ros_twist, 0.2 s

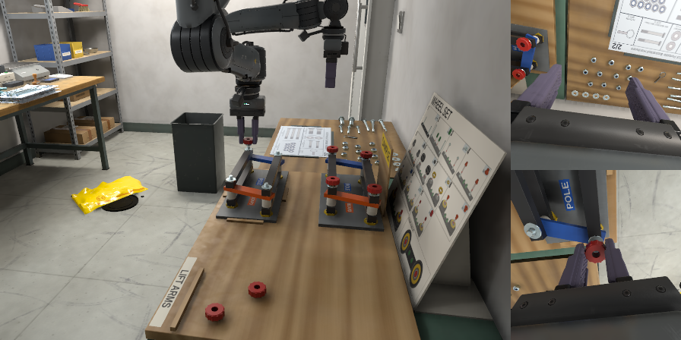R 71 81 909, 0 0 -100, -100 -8 0, 28. L 292 262 1049, 0 0 -100, 0 100 0, 94. Base. Camera 298 -998 1267, -17 91 -38, 98 19 -1

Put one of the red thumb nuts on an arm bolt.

right_twist: {linear: {x: 0.000, y: 0.001, z: -0.024}, angular: {x: 0.00, y: 0.00, z: 0.00}}
right_gripper: {position: 0.018}
left_twist: {linear: {x: 0.000, y: 0.000, z: 0.000}, angular: {x: 0.00, y: 0.00, z: 0.00}}
left_gripper: {position: 0.094}
cmd_vel: {linear: {x: 0.000, y: 0.000}, angular: {z: 0.00}}
